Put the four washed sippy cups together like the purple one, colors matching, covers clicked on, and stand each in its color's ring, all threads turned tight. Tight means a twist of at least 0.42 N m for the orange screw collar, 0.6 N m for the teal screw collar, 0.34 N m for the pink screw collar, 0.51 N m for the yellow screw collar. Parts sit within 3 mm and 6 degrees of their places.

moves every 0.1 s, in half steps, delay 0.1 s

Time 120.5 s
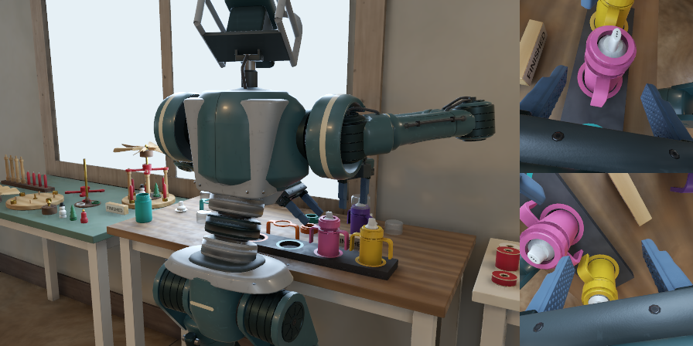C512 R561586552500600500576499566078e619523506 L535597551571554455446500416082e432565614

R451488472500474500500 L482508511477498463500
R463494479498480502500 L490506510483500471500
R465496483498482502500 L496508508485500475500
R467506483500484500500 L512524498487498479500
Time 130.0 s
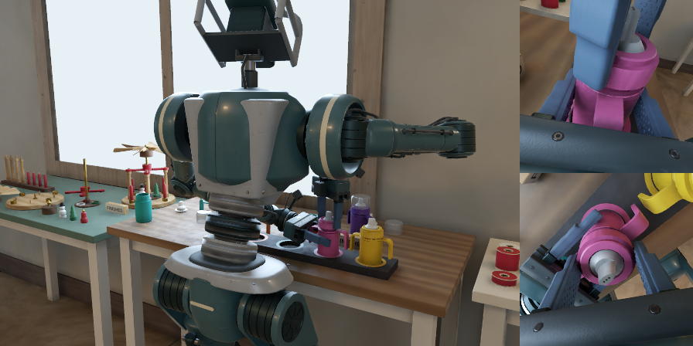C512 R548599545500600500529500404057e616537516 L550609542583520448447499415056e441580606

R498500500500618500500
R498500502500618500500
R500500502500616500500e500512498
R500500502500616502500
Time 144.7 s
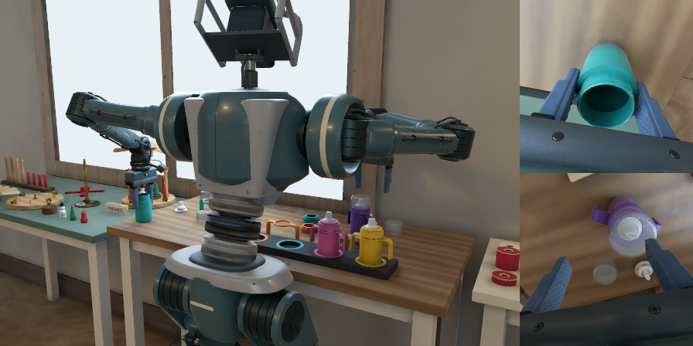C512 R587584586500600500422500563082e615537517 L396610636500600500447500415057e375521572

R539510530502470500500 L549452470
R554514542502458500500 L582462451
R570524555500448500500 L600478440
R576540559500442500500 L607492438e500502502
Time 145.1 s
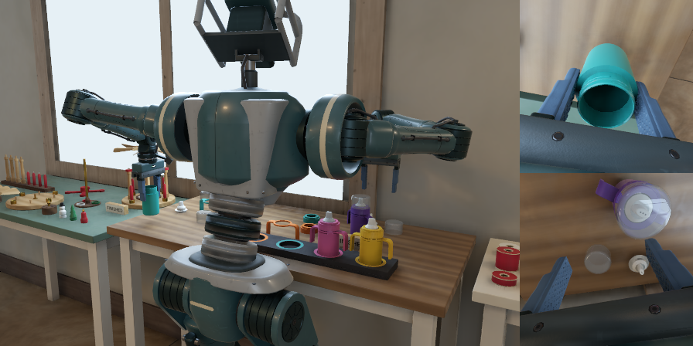C512 R598587593500600500409500541082e613538522 L409601628499600501447500415057e374519567

R566568553500448500500 L611500436498500498500e503512518
R551590538502462498500 L611500434e507518530
R529590521502478498500 L611500434
R512574508 L611500436
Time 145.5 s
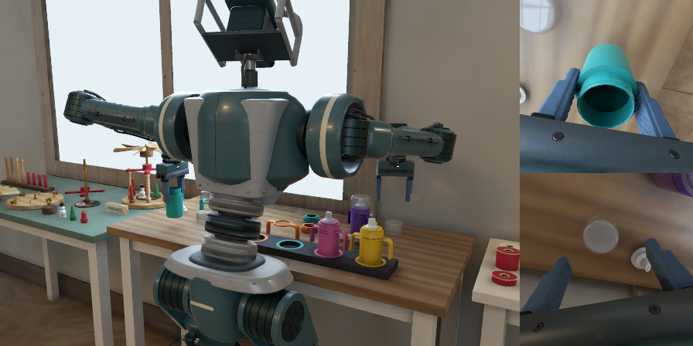C512 R610599603499600500400499510082e609542528 L430601616500600500447500415057e375521571

R502542504 L616500445
L620500455
R500502500500498500500 L624500461
L624500461
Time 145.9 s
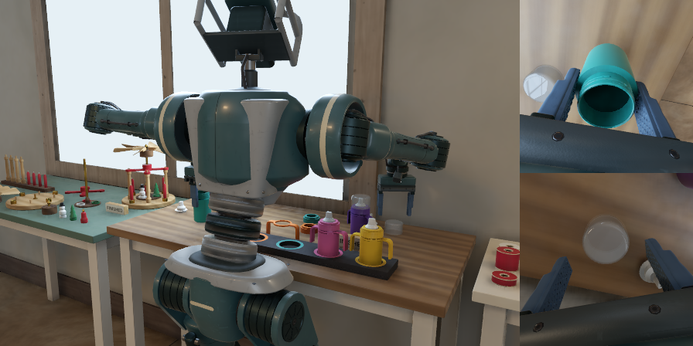C512 R611610604500600500400500506082e607546530 L459601602499600500446500416057e388535596

L618500451e616568601
L613498438e633560587
L603498424498500498500e641558568
L598500412e650554552
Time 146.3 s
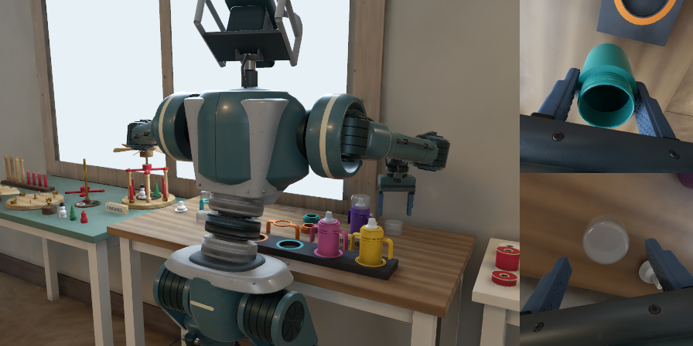C512 R612610604500600500400500505082e607546530 L484600590500600501446500416057e417549615

L594500408e661548534
L594500412e665536517
L599500420e664510505
L599498434e646496492
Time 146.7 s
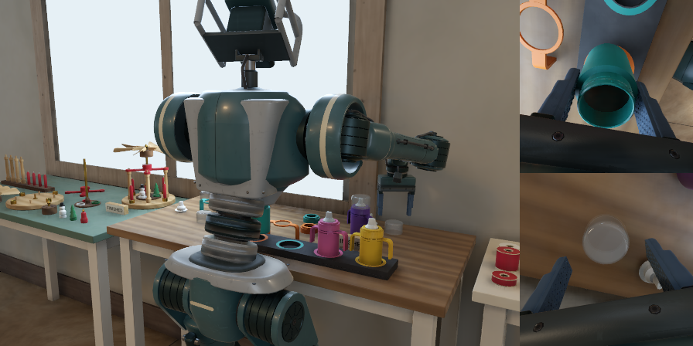C512 R612610604500600500400500505082e607546530 L502600573500600500447500416057e444556620

L580498451
L557500464
L531500481
hold
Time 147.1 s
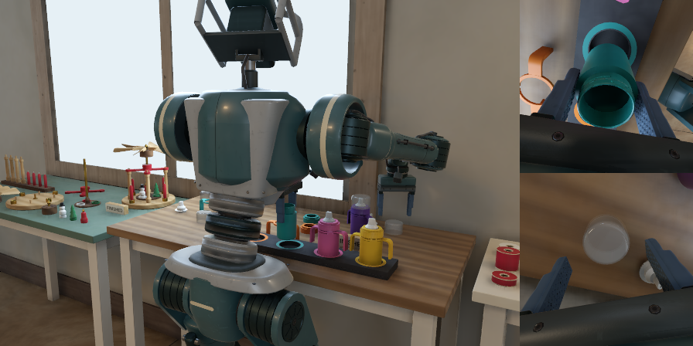C512 R612610604500600500400500505082e607546530 L520600561500600500447500415057e470557616

hold
hold
R500518500 L500508500
R500536498 L500518500
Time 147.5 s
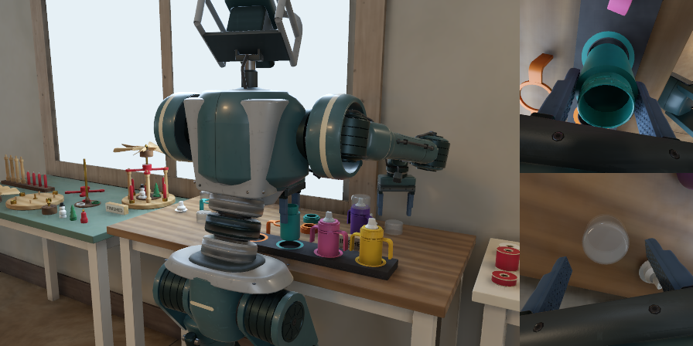C512 R612610604500600500400500505082e606547530 L521601561501600500447500416057e470557616

R500546498 L500524500
R502540498 L500526500
R502526498 L498526500
L500522500
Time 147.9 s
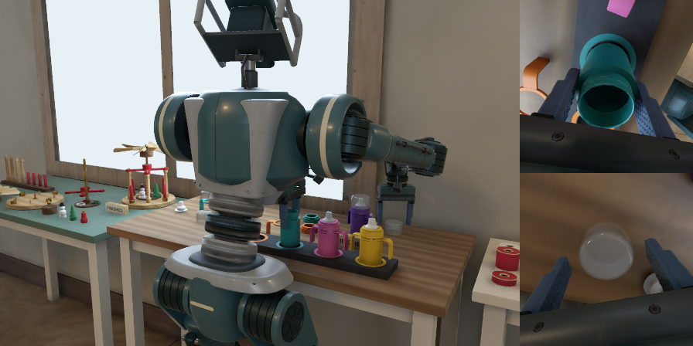C512 R612619603500600500400500505082e605550530 L520606561500600500446500416057e469560615

L500512500
L500504500
hold
R500500500500500500467
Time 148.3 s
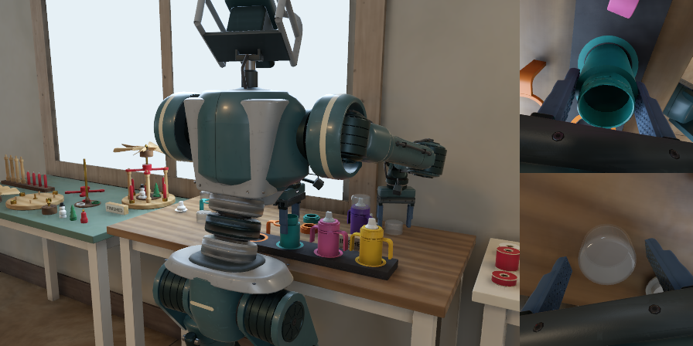C512 R612619603500600500400500505082e605550530 L520608561500600500447500415057e468560615

hold
hold
hold
hold
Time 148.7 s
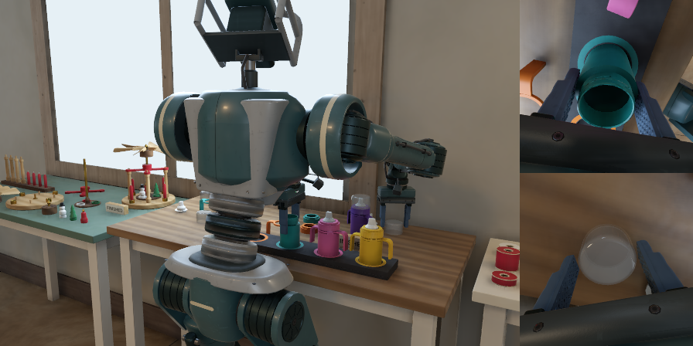C512 R612619603500600500400500505057e605550530 L520608561500600500447500416057e468560615

hold
hold
hold
R500500500500500500494 L500500500500500502513
hold
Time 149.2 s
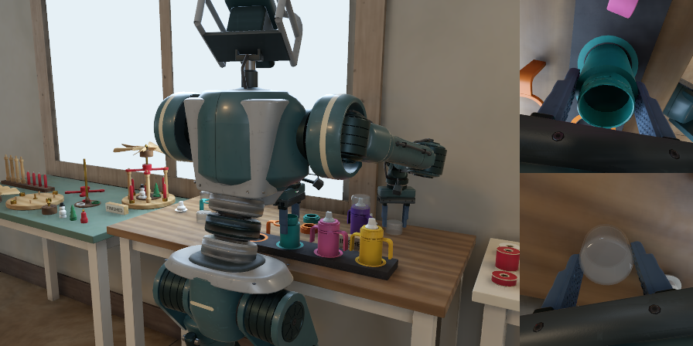C512 R612619603500600500400500505053e605550530 L520608561500600500447500416057e469560615

hold
hold
R500488496 L500488500
R498470488 L500464500
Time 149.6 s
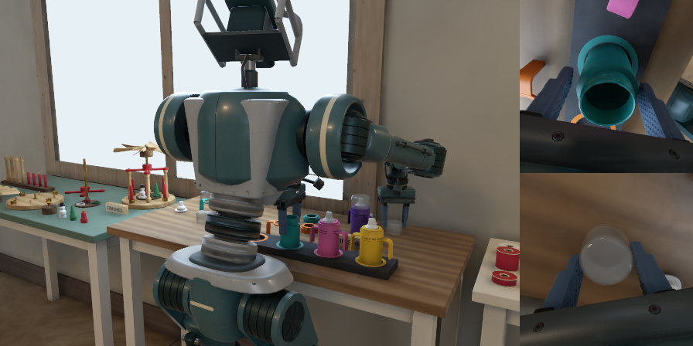C512 R612619603500600500400500505053e605550530 L520608561499600500447500415070e469560615

R495456466500496500500 L494446512500500500512
R491450434500490500500 L481438535500502500500e473436529
R488452407500488500500 L465454565500504500500e433434535
R486454395500486500500 L454484590500504500500
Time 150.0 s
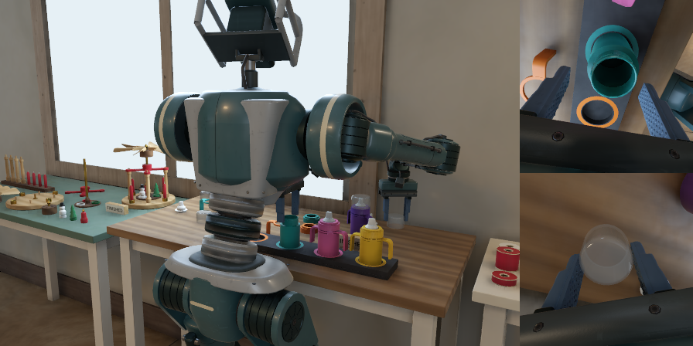C512 R610609593500600501400500500053e615546515 L518596567500600500445500416082e462549620

R484458389498486500500 L446506606500506500500
R484460387498486502500 L444516608500506500500
R484460389498484502500 L446518606500506500500
R486458389498484502500 L446518608502506500500
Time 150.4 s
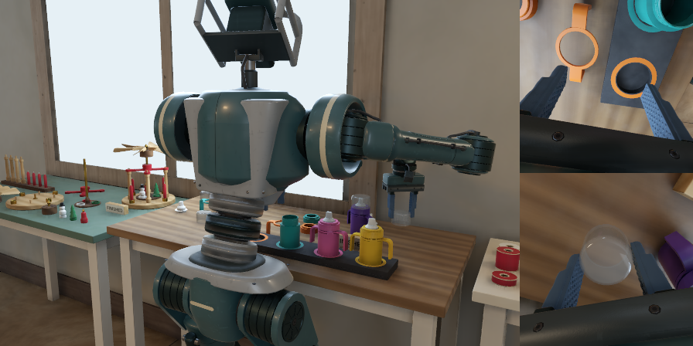C512 R607601572501600501400501491053e620542498 L508597586500600499443499418082e441547622

R486460389498484500500 L446518608502506500500
R484460389498486500500 L446518608502506500500
R484460387498486500500 L444518608502508500500
R484460387498484502500 L444518608502508500500
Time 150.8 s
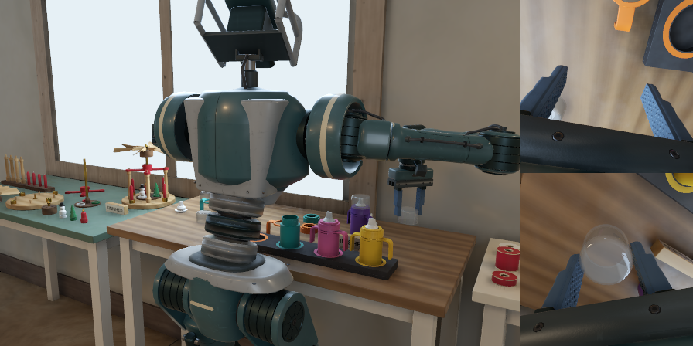C512 R603591544501600501402501479053e621536469 L494602613500600499439500421082e417543616

R486462393500484502500 L446516604500506502500
R486462395500486500500 L448516604500506502500
R488468411498488500500 L454514588502506500500
R493476434498490500500 L465512569502504500500
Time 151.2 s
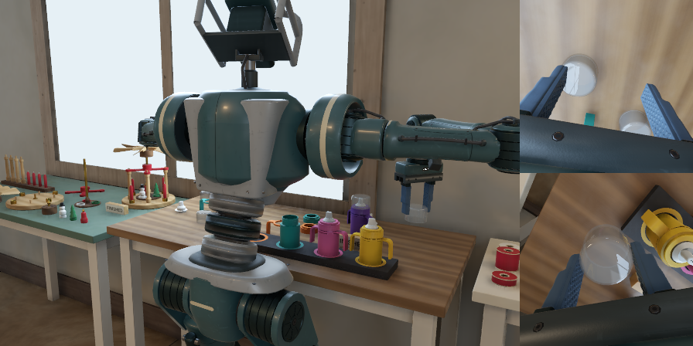C512 R599583521501600501405501468053e612530446 L482606636500600499435499424082e411542614

R496484458 L480508541
L493502516
hold
L500500500
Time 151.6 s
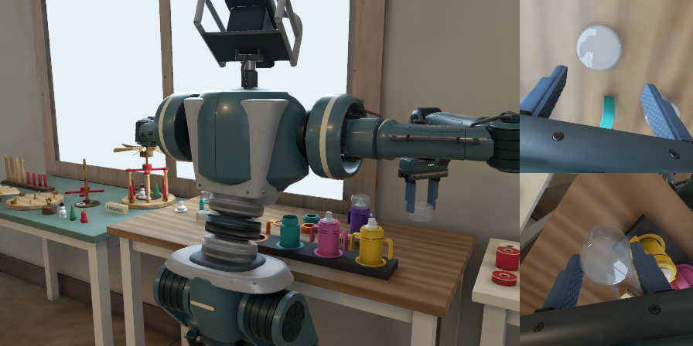C512 R598580514501600500406501465053e608529440 L479607643500600499434499425082e411542613

hold
B500502500
B500507500
B500514500
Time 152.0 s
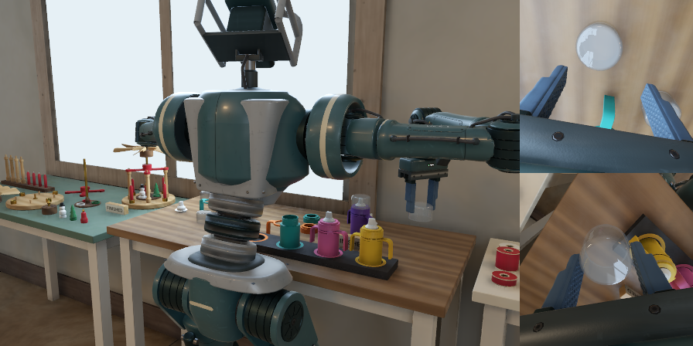C512 R598580514500600500406501465053e607529441 L478607644500600500434499425082e410542614

B500521500
B500527500
B500530500
B500532500
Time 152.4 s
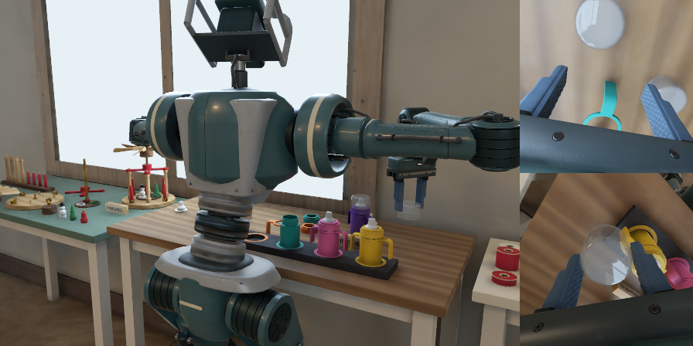C512 R590580520501600500406501465053e598529447 L470607649500600500434499425082e400542620

B500532500
B500531500
B500527500
B500521500
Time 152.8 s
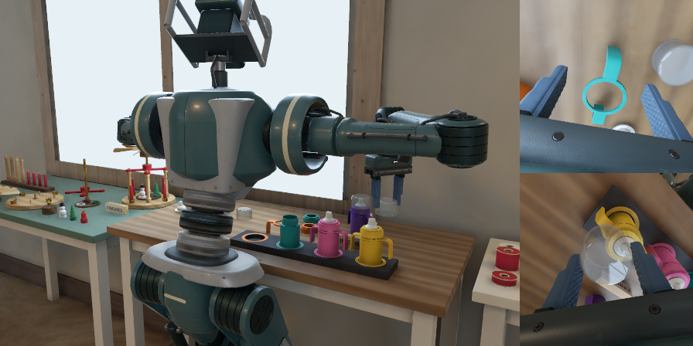C512 R578580527501600500406501465053e586529454 L458607656500600500434500425082e389542627

B500515500
B500508500
hold
hold
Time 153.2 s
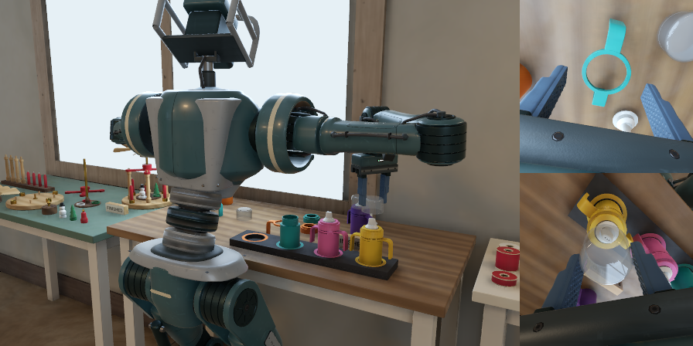C512 R573580530501600500406501465053e583529456 L453607659500600499434500425082e385542629

hold
hold
hold
R500516498 L500514500
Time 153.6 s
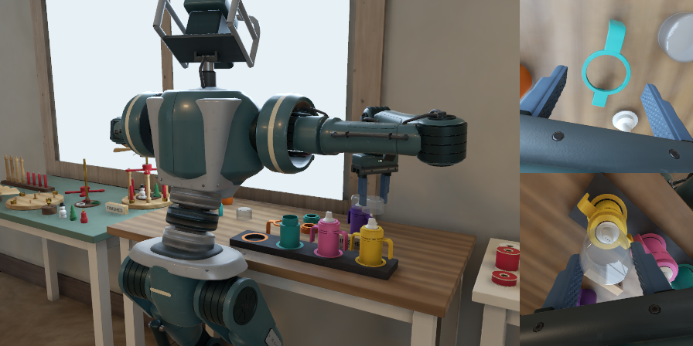C512 R573580530501600500406501465053e583529456 L453607659500600500434499425082e385542629

R500534496 L500526500
R500540496 L500532500
R500536498500500502500 L500528500
R500528498 L498518500
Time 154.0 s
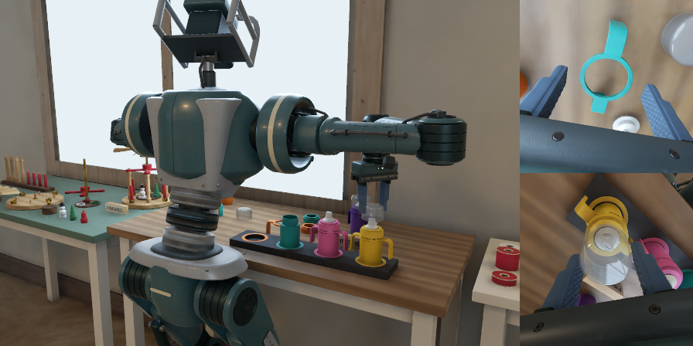C512 R573587530500600500406500465053e582529455 L453613659500600499434499425082e386544629

R498522498
R500516500 L500500500
R500514500
R500520500
